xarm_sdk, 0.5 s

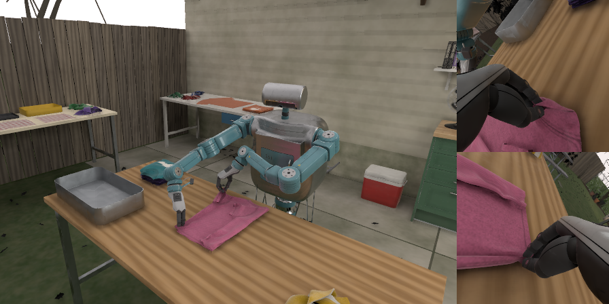R 696 -138 831, 0 0 -100, 57 82 0, 0, tips 16 42 123, 21 55 125, 4 55 124. L 388 -152 874, -2 -4 -100, -86 51 0, 0, tips 17 -41 123, 22 -56 125, 5 -56 124. Base. Camera 1425 732 1576, -72 -60 -34, -65 76 2
right.set_servo_cartesian([695.6, -138.3, 830.9, 179.9, -0.1, 145.5])
right.set_gripper_position(0)
right.move_thumb(15.8, 42.4, 123.0)
right.move_index(21.2, 54.8, 124.9)
right.move_middle(4.4, 55.0, 124.0)
left.set_servo_cartesian([387.6, -151.9, 873.8, -179.8, -2.6, -121.0])
left.set_gripper_position(0)
left.move_thumb(16.5, -41.0, 122.8)
left.move_index(21.6, -55.7, 124.7)
left.move_middle(4.7, -56.1, 124.3)
base.move(0.0, 0.0, 0.0)

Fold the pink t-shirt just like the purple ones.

right.set_servo_cartesian([695.0, -116.3, 842.7, 178.5, -0.1, 144.1])
right.move_thumb(16.7, 50.3, 120.2)
right.move_index(20.5, 46.9, 121.9)
right.move_middle(4.4, 54.8, 124.0)
left.set_servo_cartesian([393.5, -111.4, 918.9, -180.1, -6.9, -129.6])
left.set_gripper_position(4)
left.move_thumb(16.2, -49.0, 119.7)
left.move_index(20.8, -49.6, 122.2)
left.move_middle(4.8, -53.6, 123.3)
base.move(-0.1, 0.0, 0.0)
